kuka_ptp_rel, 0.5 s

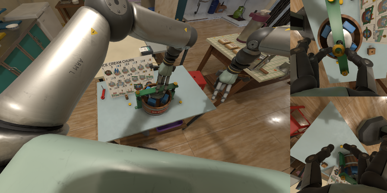R joints 117 46 -131 86 -70 19 -42, 579 -384 249, 0 0 -100, -98 20 0, 23, tips 0 -21 145, 23 102 129, 0 20 147, -23 97 134. L joints 115 -14 -130 66 -71 42 -7, 561 -20 267, -8 19 -98, 98 17 -5, 29, tips 0 24 145, 23 -77 145, 0 -22 146, -23 -78 145. Torso joints 761. Base. Camera 127 7 735, 55 8 -83, 14 -99 0

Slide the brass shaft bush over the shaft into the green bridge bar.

R: GRIP(24.1)
R: SET_ring({ring_x 0.0, ring_y 1.2, ring_z -1.4})
L: PTP_REL {A1 -0.63, A2 1.13, A3 0.23, A4 0.92, A5 0.73, A6 -1.20, A7 0.36}
L: GRIP(13.6)
